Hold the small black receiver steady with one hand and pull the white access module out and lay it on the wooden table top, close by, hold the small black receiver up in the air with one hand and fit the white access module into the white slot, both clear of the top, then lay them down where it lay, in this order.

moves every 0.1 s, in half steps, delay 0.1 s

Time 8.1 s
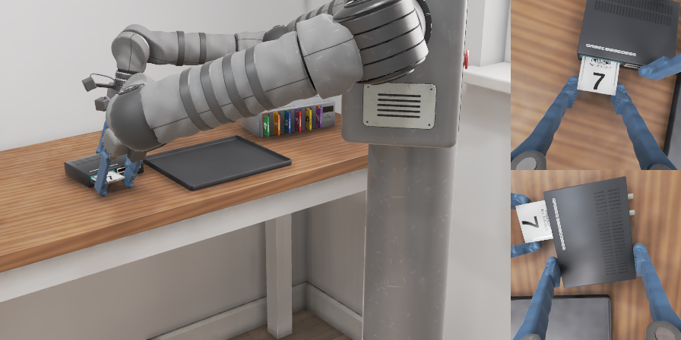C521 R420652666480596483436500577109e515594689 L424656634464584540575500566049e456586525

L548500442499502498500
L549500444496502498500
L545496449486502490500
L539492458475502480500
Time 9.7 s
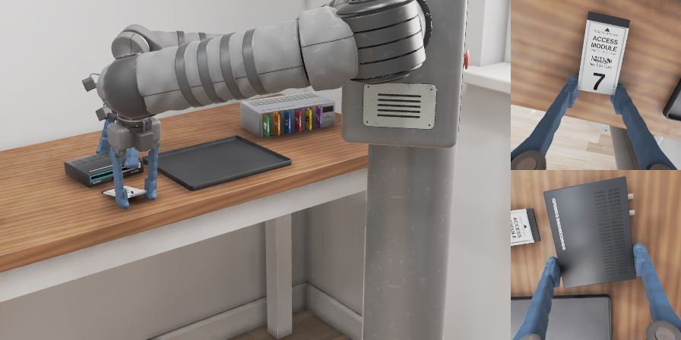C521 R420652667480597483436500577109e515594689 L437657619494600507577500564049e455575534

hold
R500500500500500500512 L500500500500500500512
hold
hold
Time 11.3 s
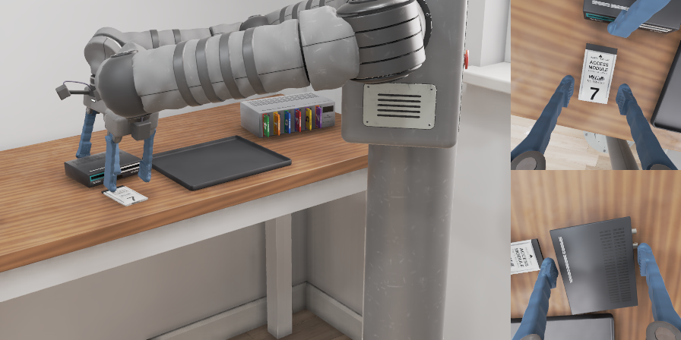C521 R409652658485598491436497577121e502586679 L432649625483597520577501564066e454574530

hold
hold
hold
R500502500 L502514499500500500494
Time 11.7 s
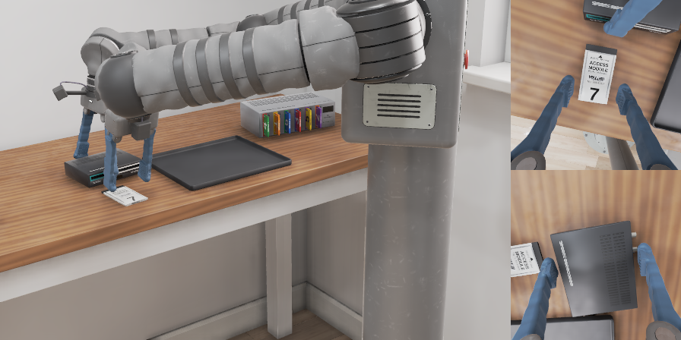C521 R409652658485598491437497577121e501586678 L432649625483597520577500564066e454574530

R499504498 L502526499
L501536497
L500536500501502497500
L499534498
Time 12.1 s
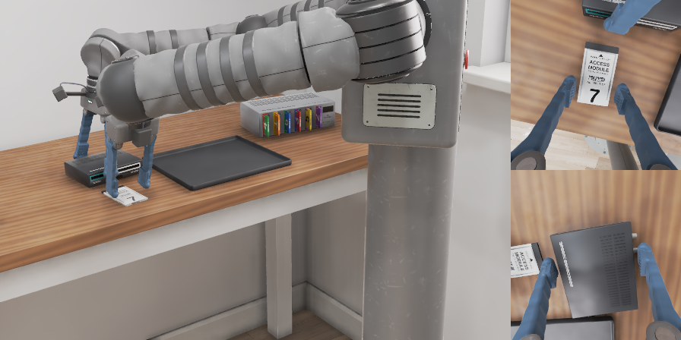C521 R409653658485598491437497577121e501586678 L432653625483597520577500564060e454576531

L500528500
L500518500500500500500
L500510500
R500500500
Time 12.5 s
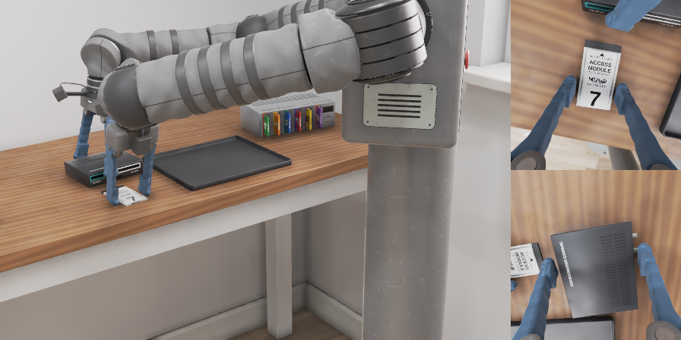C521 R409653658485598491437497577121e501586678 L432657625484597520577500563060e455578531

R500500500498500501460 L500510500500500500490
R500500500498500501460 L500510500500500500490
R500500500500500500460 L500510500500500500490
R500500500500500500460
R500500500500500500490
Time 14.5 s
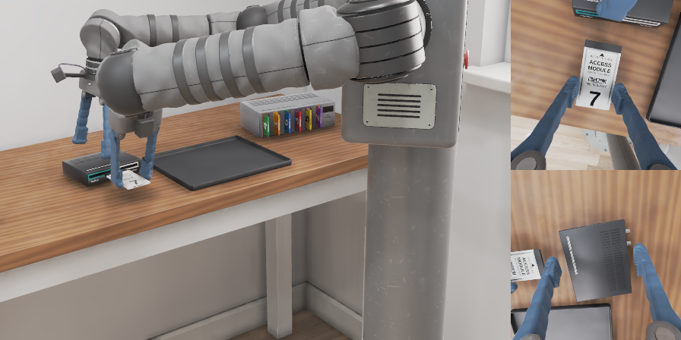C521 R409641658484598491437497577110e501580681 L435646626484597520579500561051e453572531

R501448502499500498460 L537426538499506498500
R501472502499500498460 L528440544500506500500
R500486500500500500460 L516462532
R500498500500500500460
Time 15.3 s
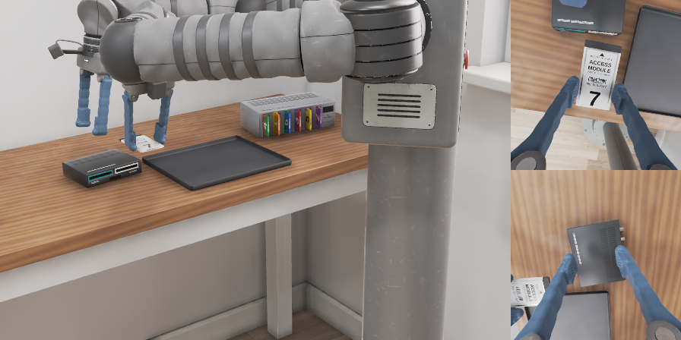C521 R409630658484598491437497577058e500574682 L441631635485597521582500558051e454563537

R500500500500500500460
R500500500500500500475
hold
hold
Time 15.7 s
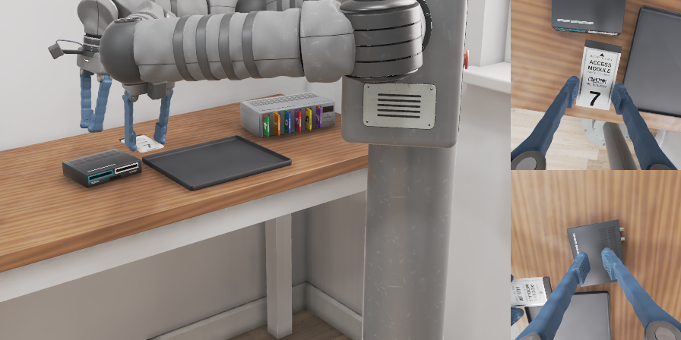C521 R409630658484598491437497577008e500574682 L441631634485597521582500558051e454563537

R500512500502500496540
R500522500507500493540
R498530501510500489540
R498530501510500489540
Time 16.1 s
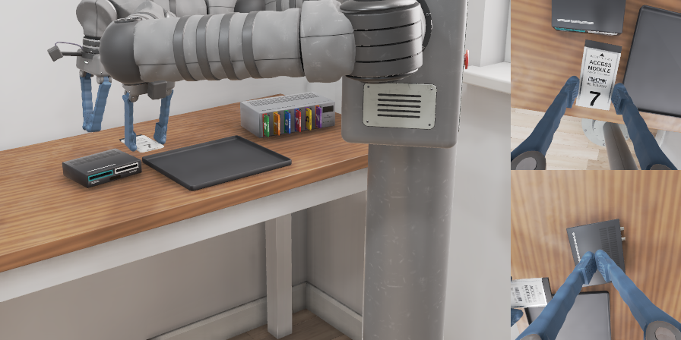C521 R409632658487599493437497577015e498574680 L441631634485597521582500558051e454563537

R499532503510498489540
R499532503510498489540
R499532503511500488540
R500532500510500489540
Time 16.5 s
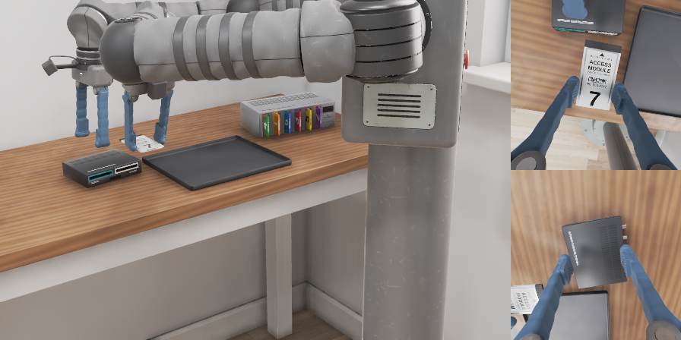C521 R409638658494600498436497577091e494573674 L441631634485597521582500558051e454563537

R500538500
R500546500e492508481
R500552500502500499500
R500552500
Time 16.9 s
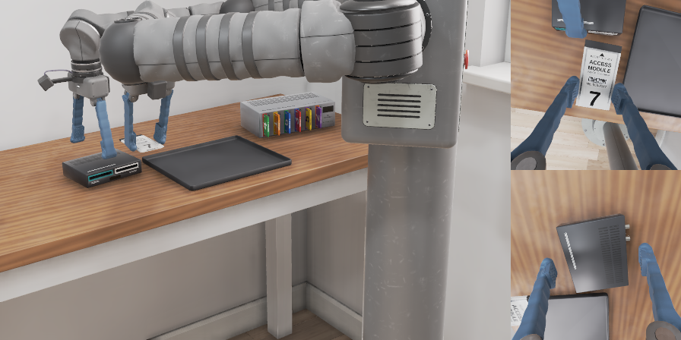C521 R409645658498600502436498576124e492575670 L441631635485597521582500558051e454563537

R500544500
R501532502
R500518500
hold
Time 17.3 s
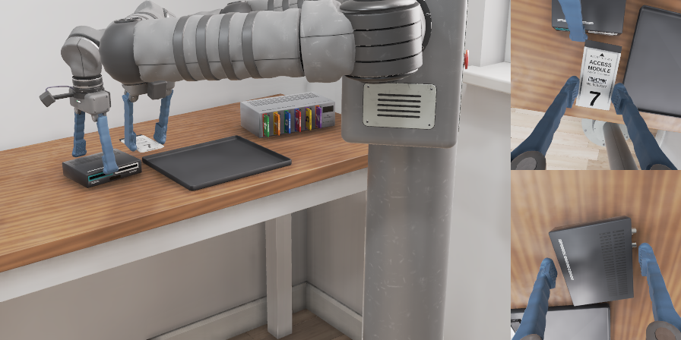C521 R409651658498600502436497577124e492577668 L441631634485597521582500558051e454563537

hold
hold
R500500500500500500460
R500500500500500500460
R500500500500500500460
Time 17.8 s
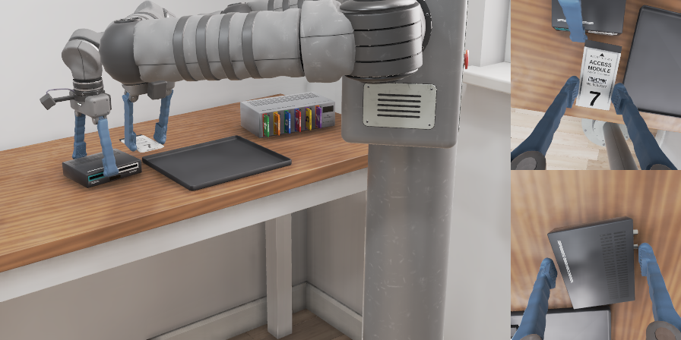C521 R409652658498600502436497576124e492578668 L441631634485597521582500558051e454563537

hold
R500500500500500500460
R500500500500500500490
R500500500500500500490
R500500500500500500490
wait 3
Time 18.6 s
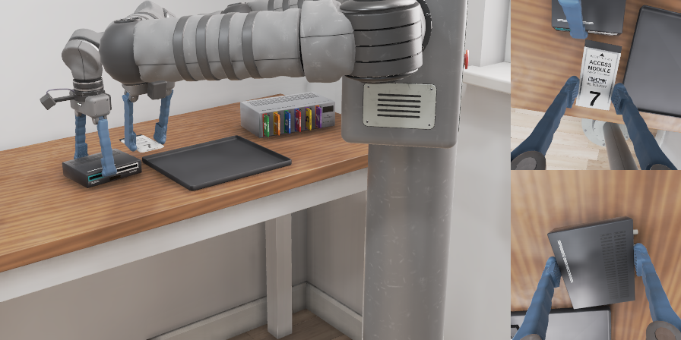C521 R409652658498600502436497576109e492578668 L441631634485597521582500558051e454563537

hold
R500484500 L501498502
R500466500 L501496504
R500438500 L500494507
R501422502 L501492509
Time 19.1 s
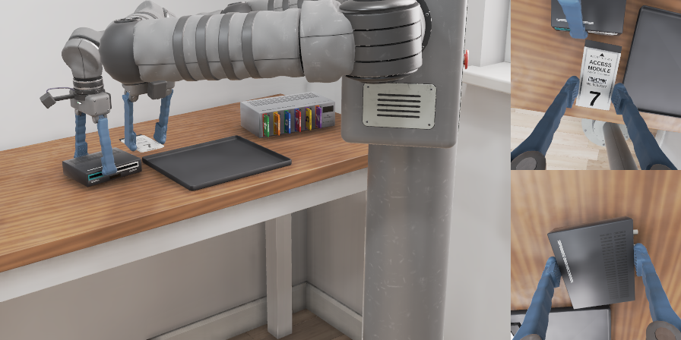C521 R409650658498600502436497576109e492575670 L441631635485597521582500558051e454562538

R504410502 L501492509500502500500
R506412501 L502492511
R507424500 L500492512
R506442501 L500492512
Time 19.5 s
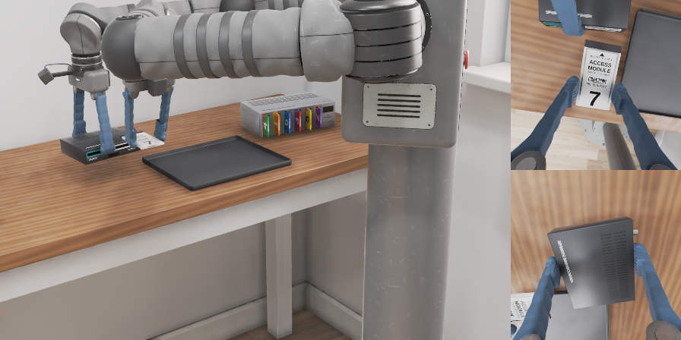C521 R409635659498600502436497576109e493568674 L442630637486597521582500557051e454562540

R504466499 L494494516
L488496518
L488498515
hold
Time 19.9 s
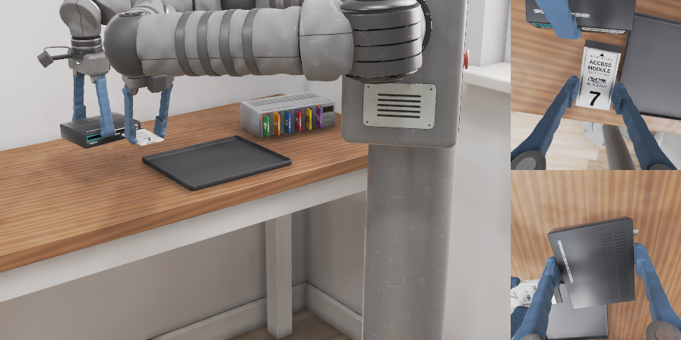C521 R410630658498600502436497576109e493565675 L440629639486597521582500557051e455561543

hold
hold
L497500502
L495502508499498503500
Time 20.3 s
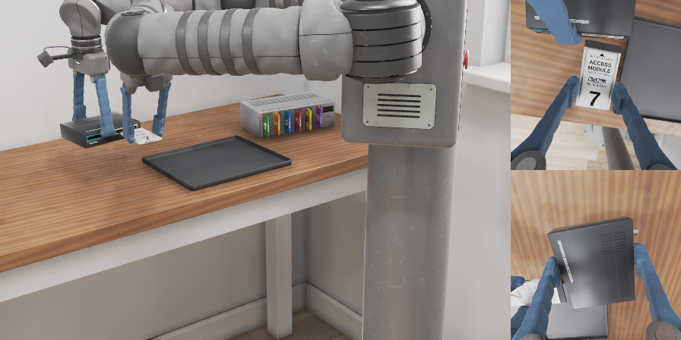C521 R410630659498600502436497577109e493565675 L440629640486597521582500557051e455561543

L492502510
L490500511
L489498505500498500500
L492498503
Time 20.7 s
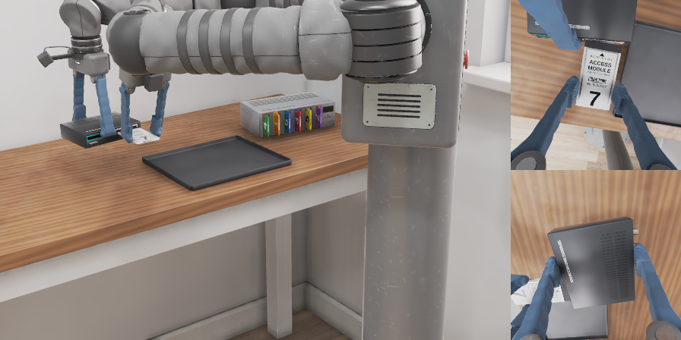C521 R410630659498600502436497577109e493565675 L438629642484597520582501558051e456561545

L495500503500494500500
L498500508500490500500
R501498502 L499500513500486500500
L502500513500486500500
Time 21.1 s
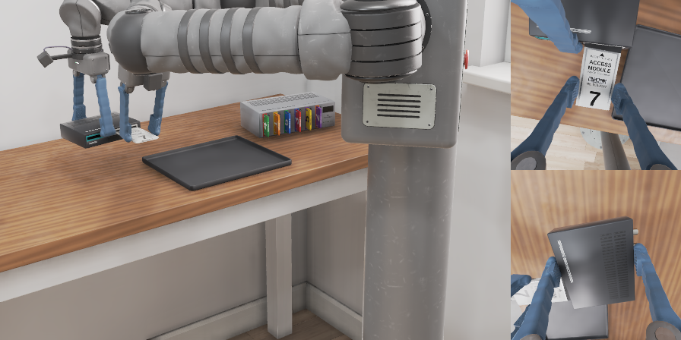C521 R410630659498600502436497577109e493565674 L438629643484597520579501562051e457561547

L501500509
hold
hold
hold
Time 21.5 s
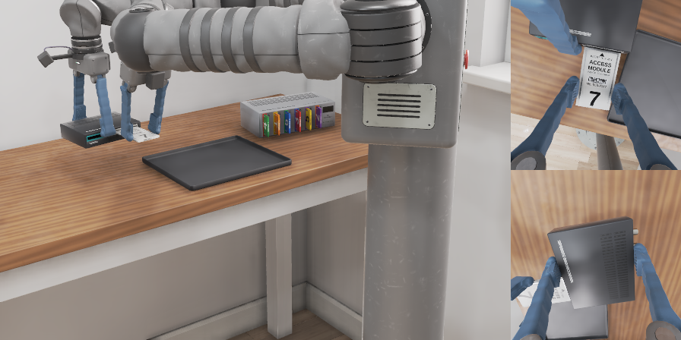C521 R410630659498600502436497577109e493565675 L438629644483597519576501565051e457561549

L490498511506500506500
L481498522511500510500
L479498526515500512500
L483498521512500511500
L489498512
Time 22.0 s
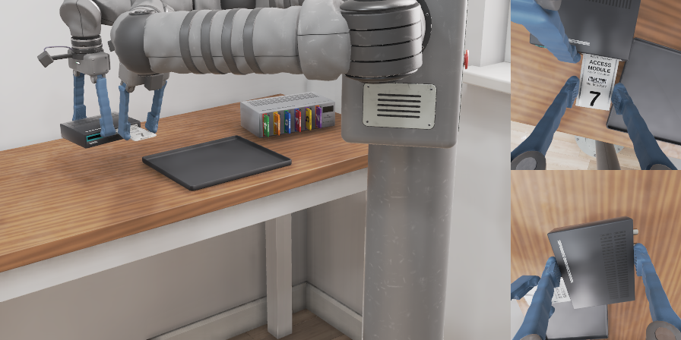C521 R410630659498600502436497577109e493565675 L435629647478595524576501565051e457562548

L496500505504500502513
hold
L500500500
hold
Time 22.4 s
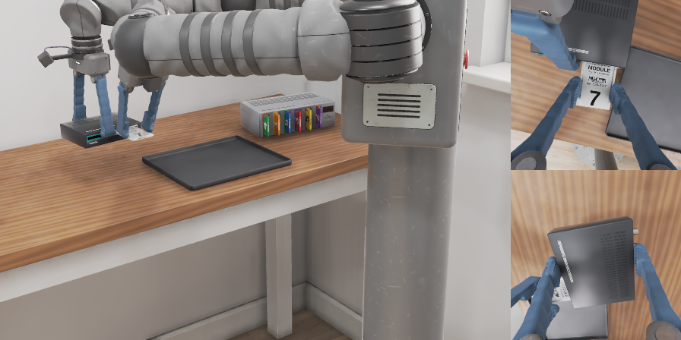C521 R410630659498600502436497577109e493565675 L434629648477593527576500565044e457563548

R500496500
hold
L503500498501500502500
L510502486508500509500
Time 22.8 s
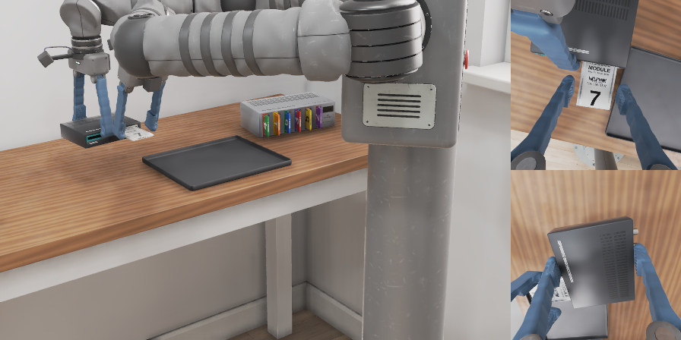C521 R410630659498600502436497577109e493565675 L434629648477593527576500565064e457563548

L522506471518500517500
L530510461526500521500
L536512460529502522500
L532518465529502522500
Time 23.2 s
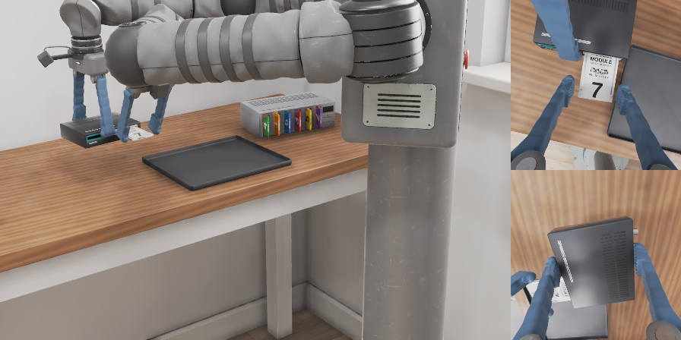C521 R410630659498600502436497576109e493565675 L437629644469589534576501565064e454565539

L528526470526502521500
L519522481520502516500
hold
hold
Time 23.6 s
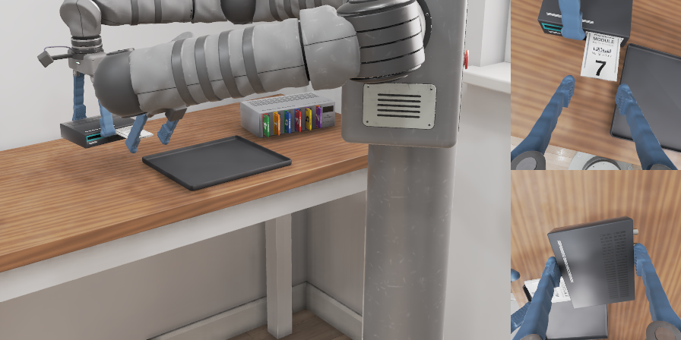C521 R410630659498600502436497576109e493565675 L442633639459577549577500564064e453574525

L502500499500500500460
L502500499500500500460
L500500500500500500460
hold
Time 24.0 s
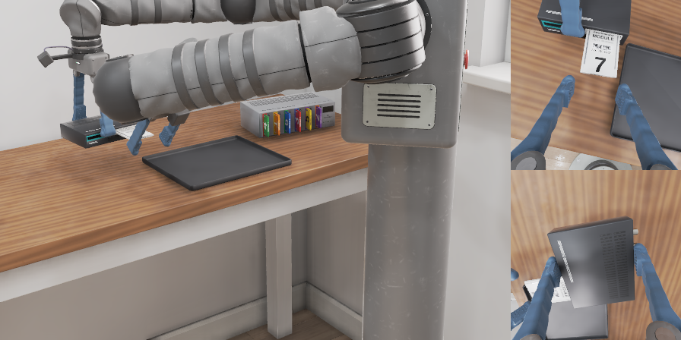C521 R410630659498600502436497577109e493565675 L442633639459576549577500564064e453574525

L500500500500500500460
L500500500500500500481
hold
hold
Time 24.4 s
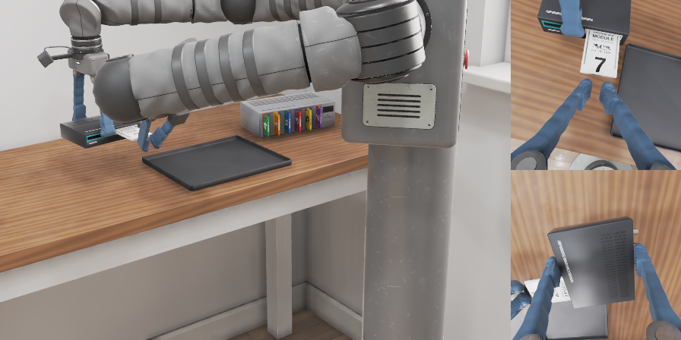C521 R410630659498600502436497576109e493565675 L442633639459576549577500564013e453574525

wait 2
L493500500498498501500
L484502501e498486508
L479500509e498480511
L478500514e498478516
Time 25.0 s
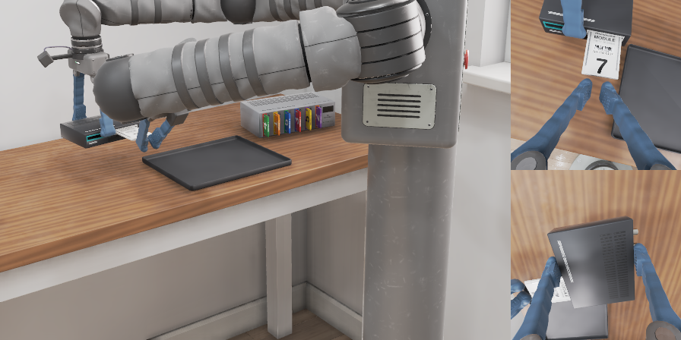C521 R410630659498600502436497577109e493565675 L441634639458577549576501565013e452572526

L478498524
L473498532
L467498538
L467498538
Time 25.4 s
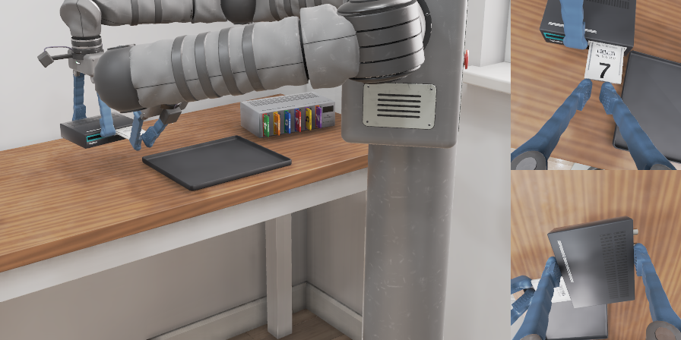C521 R410630659498600502436497576109e493565675 L436633643458577548576501565013e453571531

L473498532
L479498526
L483498521
L481498519
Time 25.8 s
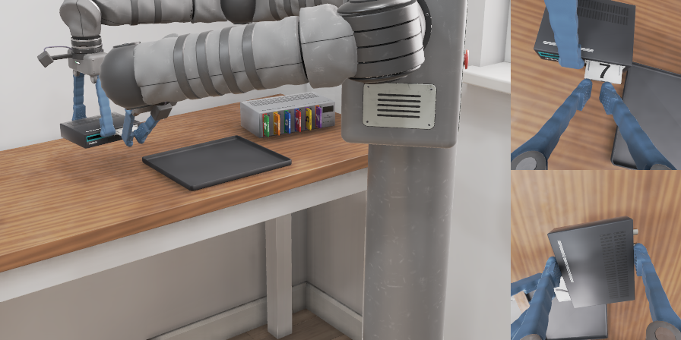C521 R410630659498600502435497576109e493565675 L432633648458577548576501565013e454571535

L478498521
R506498491498504497500 L478496521
R508498487 L480496518
hold
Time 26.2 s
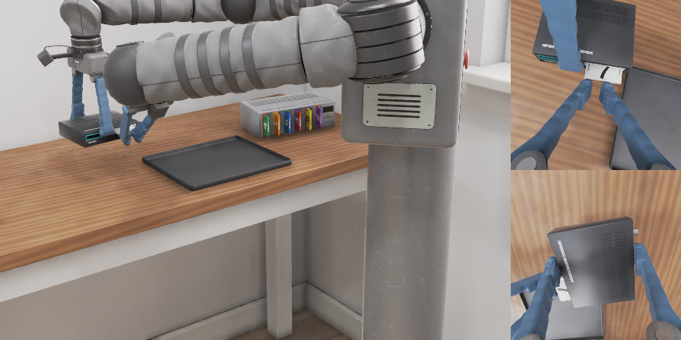C521 R409630661496600504435495576109e493565675 L431634651459577548576501565013e455571537

L494496499
L506496487
L514498477
L520498472
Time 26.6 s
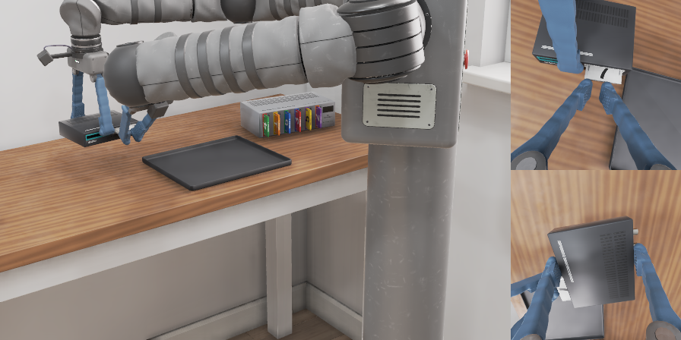C521 R410630660497600503435496576109e493565675 L431633650458577548576501565013e454571535

L517500479
hold
R500498500
hold
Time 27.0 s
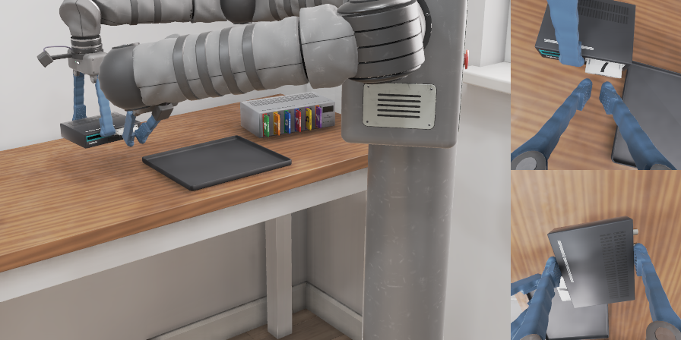C521 R410630659498600502436497577109e493565674 L434633647458576549576501565013e453571533

hold
R500512500 L510488472
R500528500 L520476446
R502550499502500499500 L527468425
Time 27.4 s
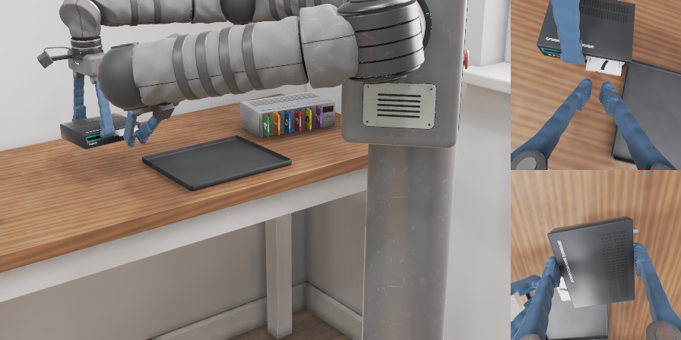C521 R410632659498600502436497577109e493566674 L435631643458576549576501565013e453570529

R501564497e499542484 L529468424500500500540
R502574499501500497500 L527474435499500498540
R500574500501500497500 L519478452497500499540
R500562500 L510488472497500499540
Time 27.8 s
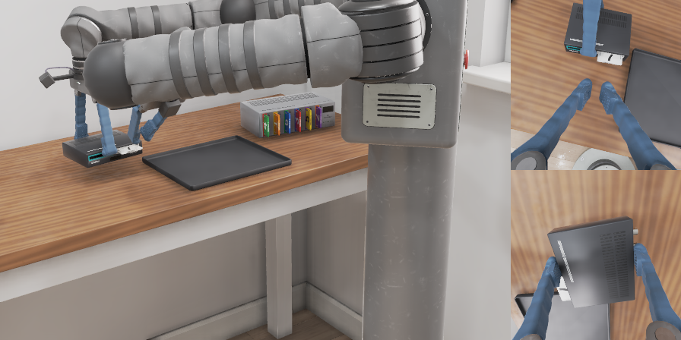C521 R410644659500600502436498577109e493574671 L439626631458576549576501565027e451566518

R500548500 L506494487500500500540
R502532499 L501500494500500500540
R500524500 L502500499500500500540
R501512502 L501500502500500500540
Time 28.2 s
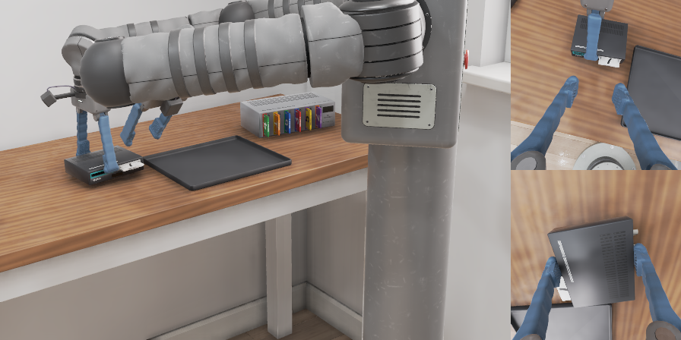C521 R410652658500600502436498577109e493577669 L440626630458576549576501565053e450566517

L500500500500500500540
L500500500500500500540
R500500500 L500500500500500500533
hold
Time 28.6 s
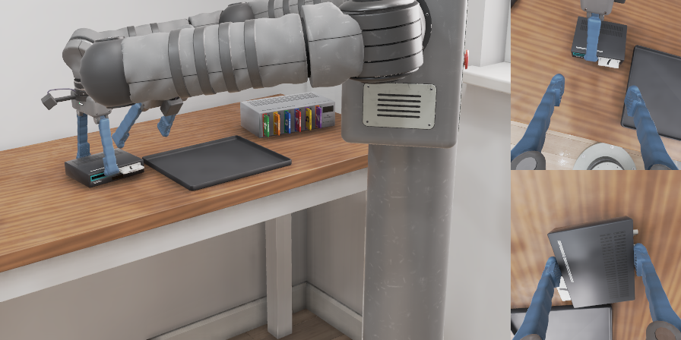C521 R410652659500600502436498577109e493577669 L440626630458576549576501565093e450566517

hold
hold
hold
R500502500501500502515
hold
